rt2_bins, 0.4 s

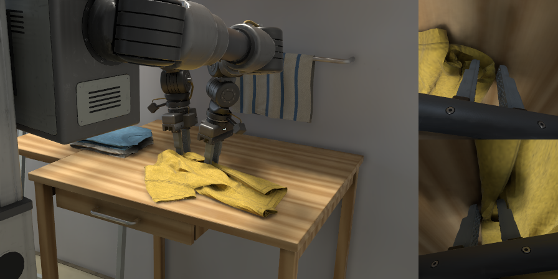R 573 -11 17, -1 14 -99, -100 -6 0, 25. L 584 102 19, 1 -14 -99, 100 6 0, 25. Base. Camera -528 -834 524, 76 57 -31, 61 -79 3

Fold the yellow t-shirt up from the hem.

0 128 128 128 128 128 128 209 128 128 127 128 128 128 215 128 128 128
